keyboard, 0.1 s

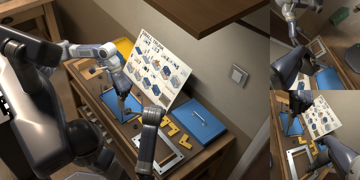R 74 1005 670, 0 100 0, 24 0 97, 96, tips 15 -12 123, 21 106 124, 4 106 125, -13 107 122, -28 104 102. L -68 996 808, 0 100 1, -60 0 80, 8, tips 16 -30 124, 16 -62 125, 7 -45 63, -10 -43 56, -22 -42 51. Base. Camera 1222, 0 76 65, 100 0 0

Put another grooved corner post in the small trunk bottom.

L> f3 x8
